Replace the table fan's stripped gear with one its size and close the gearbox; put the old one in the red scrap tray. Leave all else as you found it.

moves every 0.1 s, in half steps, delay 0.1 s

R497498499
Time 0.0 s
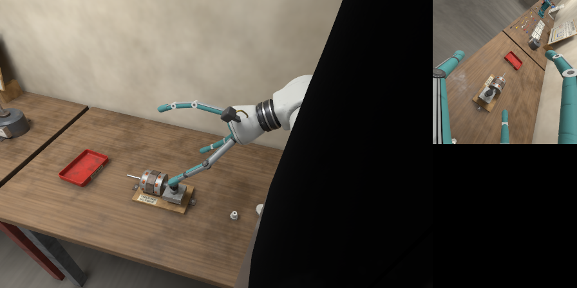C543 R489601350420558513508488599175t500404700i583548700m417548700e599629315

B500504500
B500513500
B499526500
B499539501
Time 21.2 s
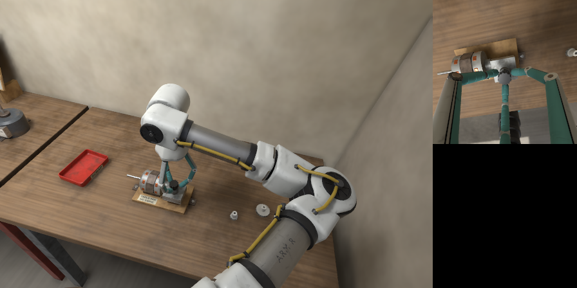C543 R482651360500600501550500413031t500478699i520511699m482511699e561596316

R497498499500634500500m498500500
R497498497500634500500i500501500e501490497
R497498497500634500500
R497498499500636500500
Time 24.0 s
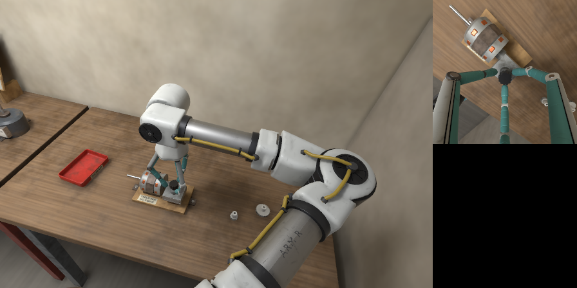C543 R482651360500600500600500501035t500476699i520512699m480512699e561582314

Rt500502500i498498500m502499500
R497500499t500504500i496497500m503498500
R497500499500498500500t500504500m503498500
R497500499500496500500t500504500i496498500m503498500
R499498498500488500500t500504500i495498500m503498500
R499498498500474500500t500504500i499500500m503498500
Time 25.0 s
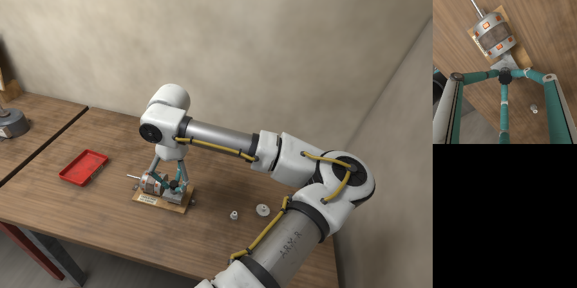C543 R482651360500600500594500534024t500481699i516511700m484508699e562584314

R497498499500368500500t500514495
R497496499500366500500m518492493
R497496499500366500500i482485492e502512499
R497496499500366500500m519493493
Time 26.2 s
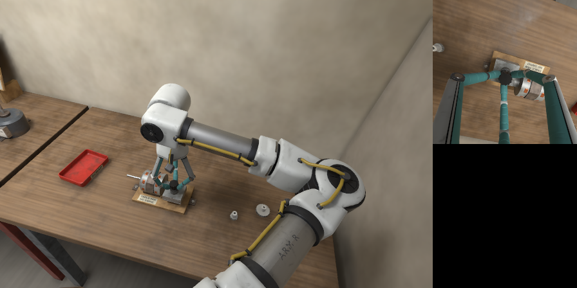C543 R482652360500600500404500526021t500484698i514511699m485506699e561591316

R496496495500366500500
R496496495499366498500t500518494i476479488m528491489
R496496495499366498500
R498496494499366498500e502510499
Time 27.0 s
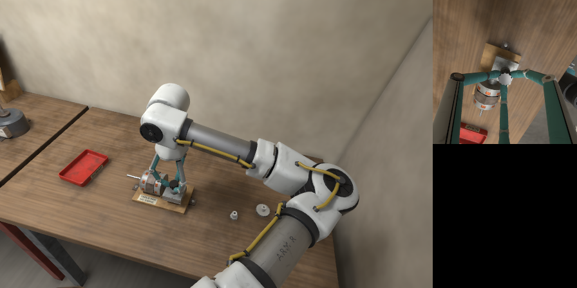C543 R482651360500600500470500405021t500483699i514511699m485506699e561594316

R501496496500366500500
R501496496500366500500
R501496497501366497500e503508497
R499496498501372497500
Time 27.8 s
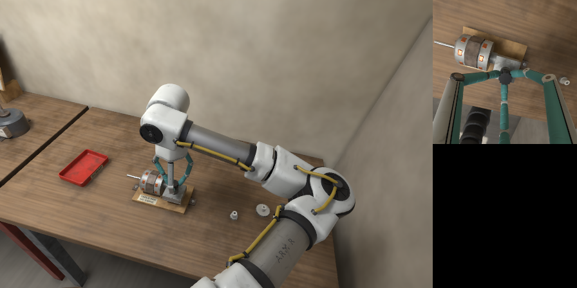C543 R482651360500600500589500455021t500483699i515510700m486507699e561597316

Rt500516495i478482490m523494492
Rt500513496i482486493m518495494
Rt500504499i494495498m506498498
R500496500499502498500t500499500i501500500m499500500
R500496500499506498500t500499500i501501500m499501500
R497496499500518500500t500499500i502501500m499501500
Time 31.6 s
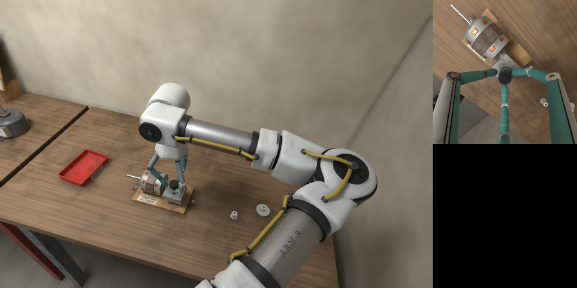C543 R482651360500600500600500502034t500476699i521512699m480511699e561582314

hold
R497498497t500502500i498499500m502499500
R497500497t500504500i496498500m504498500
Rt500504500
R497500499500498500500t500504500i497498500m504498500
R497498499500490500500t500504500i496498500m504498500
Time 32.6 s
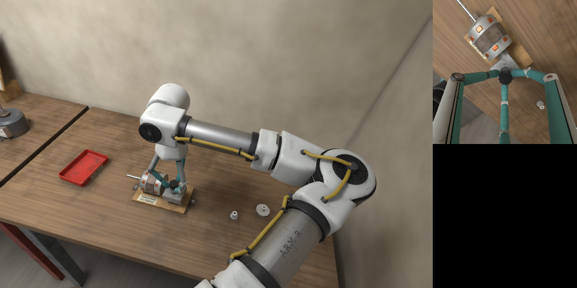C543 R482651360500600500597500525025t500482700i518511700m484508700e562583314

R497496499500368500500t500513495m519491492e502512499
R497496499500366500500i483488493m519491493
R497496499500366500500t500512496i483487493m520491493
R497496499500366500500m521491492
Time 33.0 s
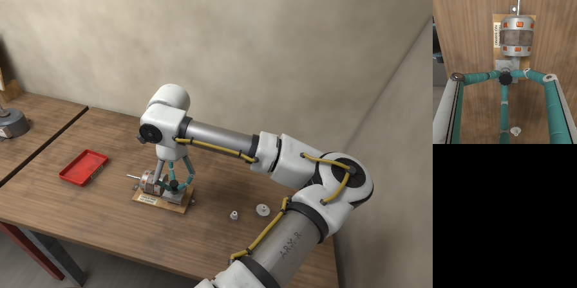C543 R482651360500600500559500581021t500484698i515511699m485508699e562585315

R497496499500366500500t500513496i482486492e502512499
R497496499500366500500t500514495i480485491m523490491
R495496497499366498500t500516494i478484490m526489489
R495496497499366498500t500518493i476483489m528488488
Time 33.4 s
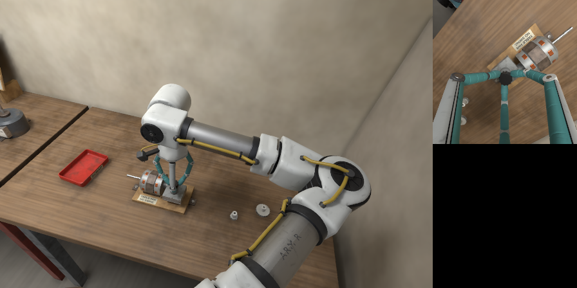C543 R482651360500600500482500598021t500484698i515510699m485508699e562587315

R495496497500366500500t500517494e502512499
R495496497500366500500i477483489m528489488
R495496497500366500500
R494496495499366498500
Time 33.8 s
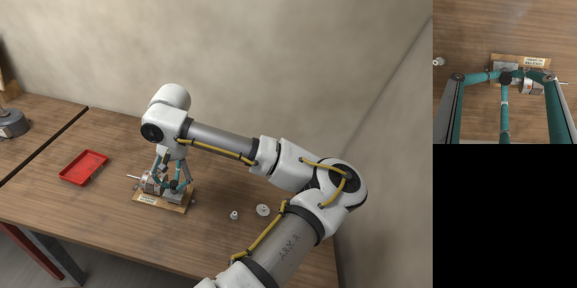C543 R482651360500600500416500554021t500484698i515510699m485508699e562589315

R496496495499366498500e500510500
R496496495500366500500
R496496495500366500500
R496496495500366500500
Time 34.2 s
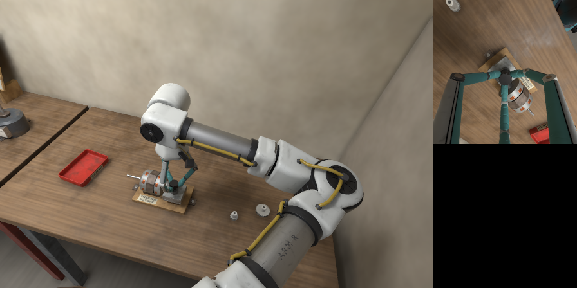C543 R482651360500600500403500476021t500484698i514510699m485507699e561591316

R496496495499366498500m529490489e502510499
R496496495499366498500
R498494494500366500500
R498496494500366500500
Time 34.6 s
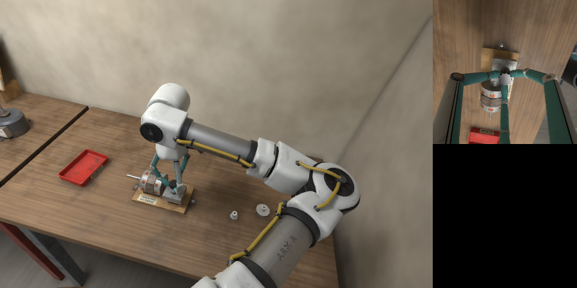C543 R482651360500600500451500413021t500484698i515509699m486507699e561593316

R501496496500368500500e506508494
R499496496501368497500
R499496496501366497500
R499496496502366499500
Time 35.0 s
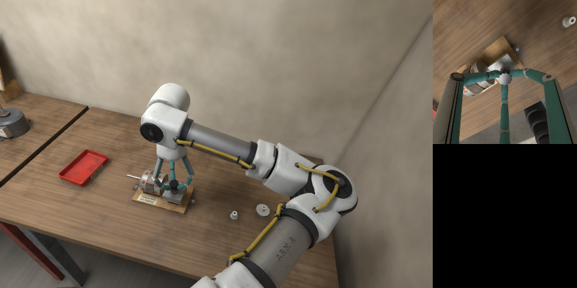C543 R482651360500600500530500405021t500483698i515509699m486507699e561595316

R499494498500374500500
R499494498500412500500
R499496498500454500500
hold
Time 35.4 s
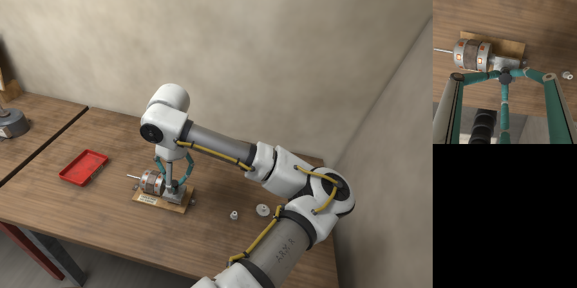C543 R482651360500600500586500450021t500484698i516509699m487508699e561597317

hold
Ri474486489m526490489
Rt500514496i480489493m520492492
Rt500505499i493496498m507497498
R499494498499502498500t500499500i501500500m499500500
R499496498499508498500t500499500m499501500
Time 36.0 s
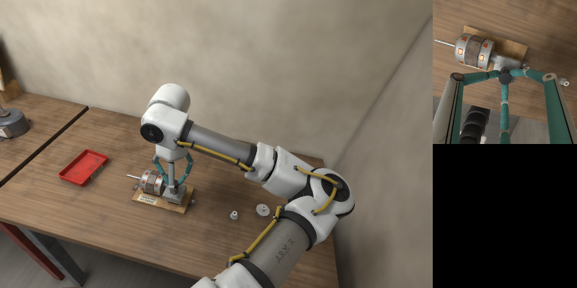C543 R482651360500600500589501455022t500483699i517509699m486508699e561598316

R497496499500518500500t500499500i501501500m499501500
R497496499500554500500t500499500i502501500m499502500e505492496
R497496499500592500500t500498500i503502500m498502500
R497498499500620500500t500498499
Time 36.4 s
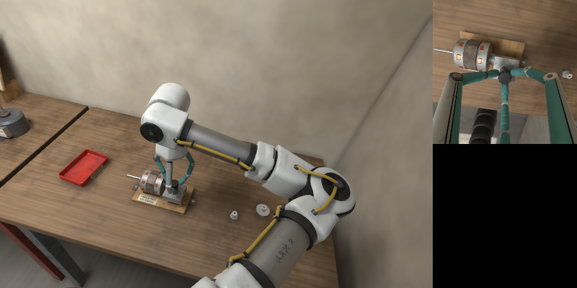C543 R482651360500600500579500439027t500480699i519510699m484510699e561597316

R497498499500630500500i500501500
R497498499500632500500t500499500m497501500e505490494
R497498499500632500500t500499501i500501500
R497498499500630500500t500498501m497501500
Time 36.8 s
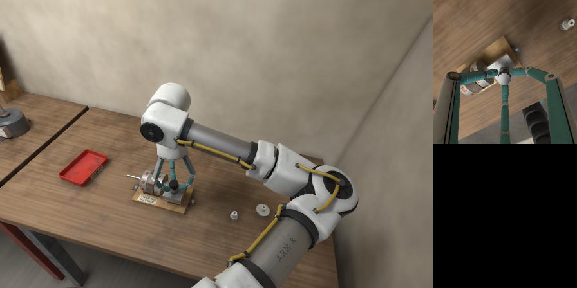C543 R482651360500600500513500401031t500478699i520511699m482511699e561595316

R497498499500630500500
R497498499500632500500e503488497
R497498499500632500500
R497498497500632500500
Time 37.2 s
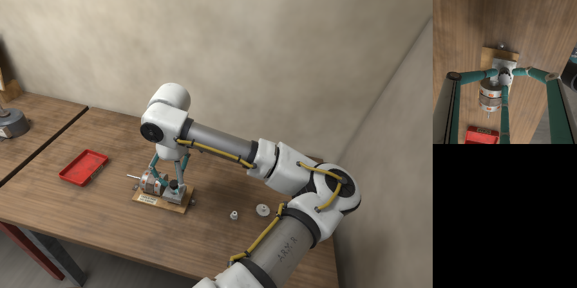C543 R482651360500600500438500422034t500477699i521512699m479512699e561593316

R497498499500632500500
R497498499500632500500e505488494
R497498499500632500500
R497496499500630500500
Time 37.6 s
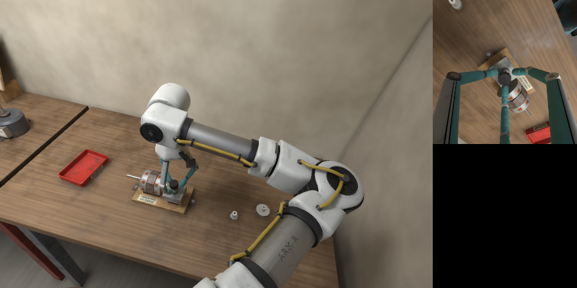C543 R482651360500600500400500501034t500476699i521512699m479512699e562590315

R497498499500630500500
R497498499500632500500
R497498499500632500500e505488494
R497496499500632500500
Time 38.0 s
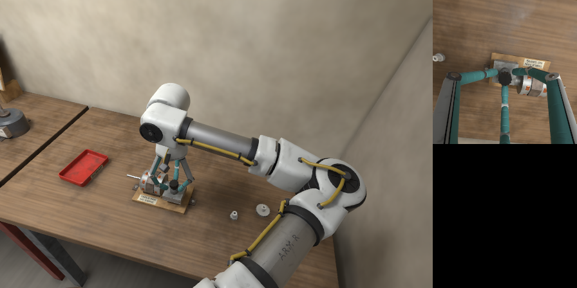C543 R482651360500600500424500565034t500476699i521512699m479512699e561589315

R497496499500624500500
R497498497500586500500
R497498499500544500500
R497498499
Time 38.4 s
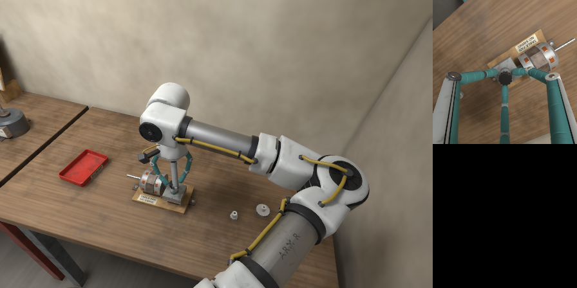C543 R482651360500600500480500598034t500476699i521512699m479512699e561587315

R497498499
hold
Rt500502500i498499500m502499500
R497498499t500504500i496498500m504498500
R497500499t500504500
Rt500504500i496498500m504498500
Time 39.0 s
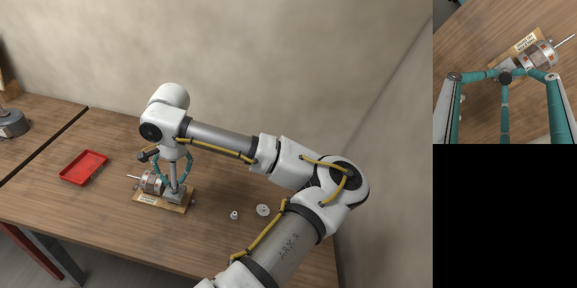C543 R482651360500600500483500599031t500478699i519511699m481511699e561587315

R497500499500496500500t500504500i496498500m504498500
R497498499500488500500t500504500i496498500m504497500
R497498499500474500500t500499500i499500500m501499500
R497498499500442500500t500507497i490494496m510494496e503504497
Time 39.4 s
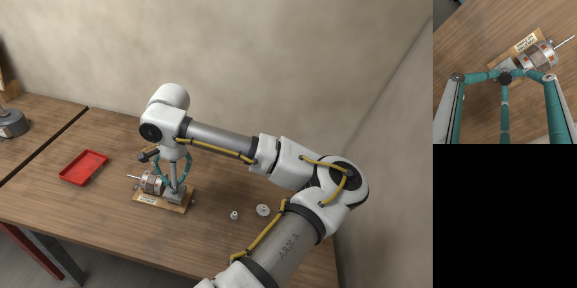C543 R482651360500600500480500598024t500482700i516510700m484509700e561587315

R497498499500406500500t500515495i481488492m520490492
R497496499500382500500t500521492i475483488m528487488
R497496499500374500500
R497494499502372499500t500519493e500510500
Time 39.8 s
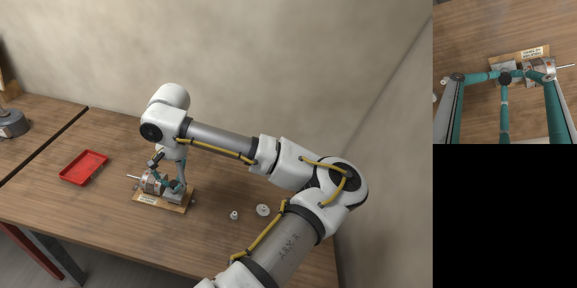C543 R482651360500600500437500578021t500484699i514509699m484508699e561588315

R496494499502370499500
R496492499502370499500
R496492499500370500500
R495492497500372500500e500508500
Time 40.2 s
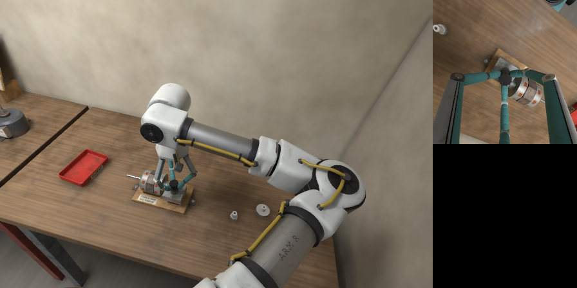C543 R482651360500600500401500511021t500484698i514509699m485508699e562591315

R495492497499372498500e502506499
R495492497501372497500e500506500
R495492497502370499500i477483489m527489488e500512500
R497492497500370500500e503510497
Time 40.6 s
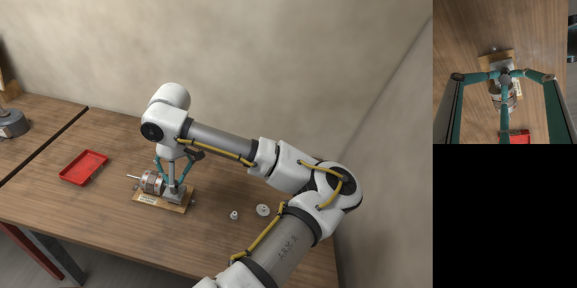C543 R482651360500600500422500437021t500484698i515509699m485508699e561592316

R497492497500370500500e503510497
R497492497500372500500e503510497
R497496497502380499500i474486489m523486490e500512500
R499496498499416498500i472488489
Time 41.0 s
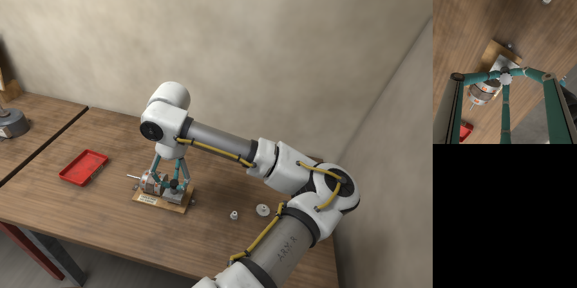C543 R482650360500600500490500401021t500484698i518506699m488510698e561594316

R499494498499456498500
R499492498500486500500
hold
Rt500518494i472488489m521485491
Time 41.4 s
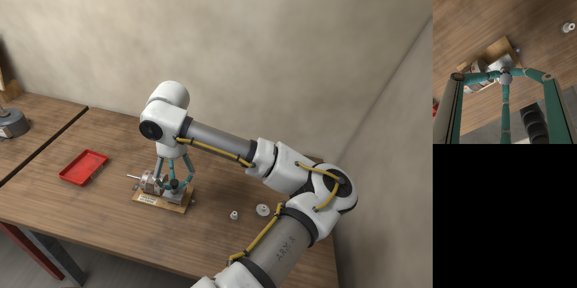C543 R482650360500600500527500404021t500484698i517507699m487510698e561594317

hold
hold
R499486498i472486488m523484490
R506476500
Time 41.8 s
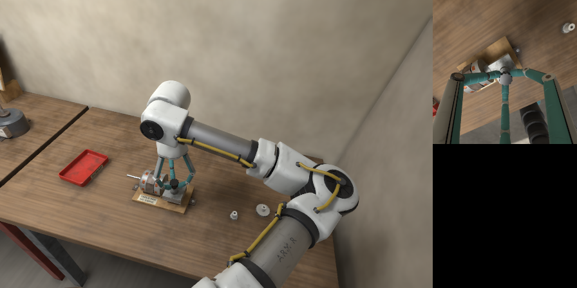C543 R482650360500600500527500404021t500484698i516509699m486509699e561594316

R535474504
R568486508
R600504511
R615524512
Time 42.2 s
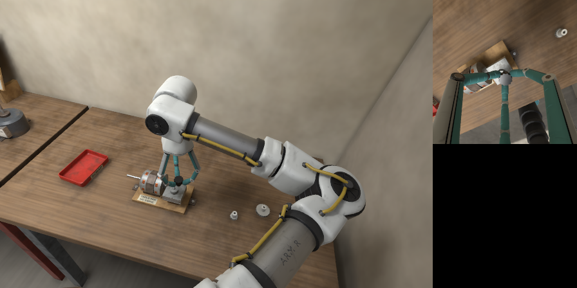C543 R488646361500600500527500404021t500484698i515509699m486509699e564593313

R606552511e551530429
R587578510e540536439
R557590507
R530588503
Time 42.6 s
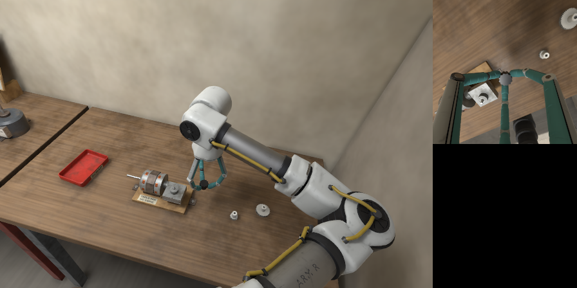C543 R507654363499600500527500404021t500484698i515509699m486509699e573598301

R511572501
R502556499
R497536499
R497524499m524486489
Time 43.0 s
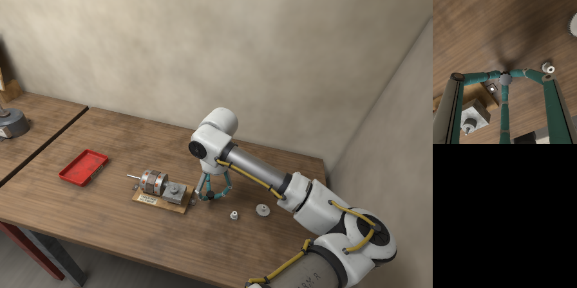C543 R511668364499600500527500404021t500484698i515509699m486509699e574604298

hold
R497504499
hold
hold
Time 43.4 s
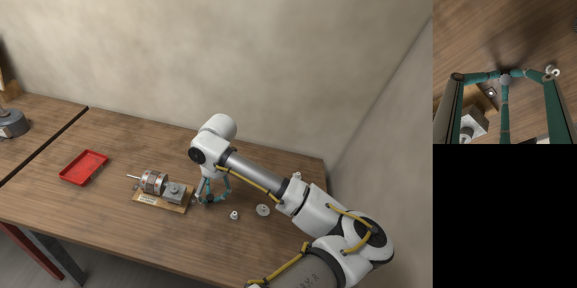C543 R511672364500600500527500404021t500484698i515509699m486509699e574606298

Rt500509498i486493495m513493496
Rt500501500i500500501m500500501
R497496499t500499500i501500500m499500500
R497494499t500499500i501501500m499501500
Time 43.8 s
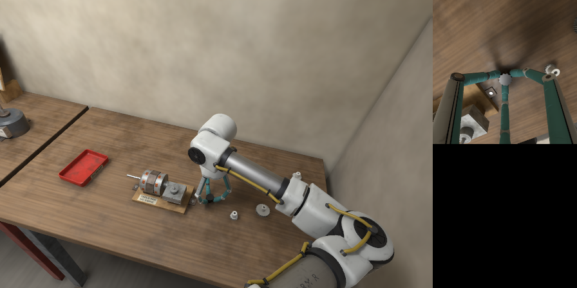C543 R511672364500600500527500404022t500484699i516509699m485509699e574606297

R497486499t500498499i501501499m499501499
R497472499t500498500i502501500m498501500
R495446497t500495500i504502500m496502500
R486426496t500495501m496502500
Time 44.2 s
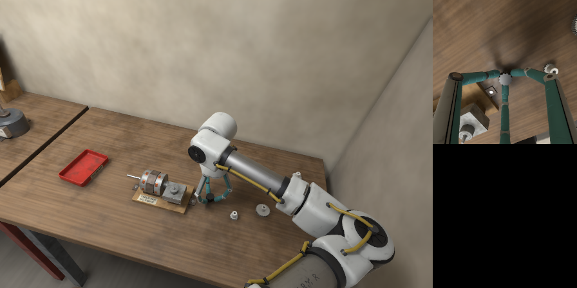C543 R511670364500600500527500404027t500481698i518510699m483510699e574605298

R465410494t500496501
R436408491t500498501e477456541
R408426487m499500500e465460555
R388450485t500499500
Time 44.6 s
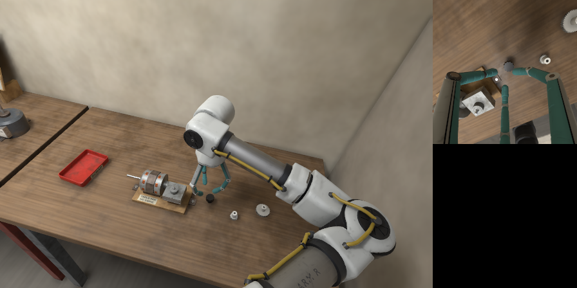C543 R506656363499600501527501404036t500476699i521512700m479512699e573599302

R386478483
R395496487
R427518489
R458534494
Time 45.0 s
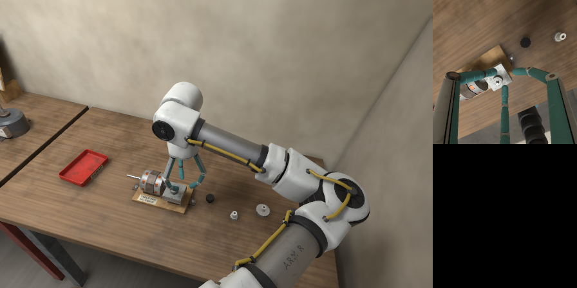C543 R487650361500600500527500404037t500475699i521512700m479512699e563595314

R484538497
R495530497
R499518496
hold
